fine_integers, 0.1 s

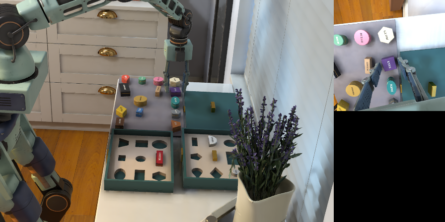R 529 378 44, 0 1 -100, 98 18 0, 52. Base. Camera 466 -1461 1015, 2 86 -51, 100 1 5
52884,37791,4376,-20067,-24107,-111,5229,0,0,0

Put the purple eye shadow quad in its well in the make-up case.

52880,37790,4398,-20071,-24105,-117,3227,-3,3,0
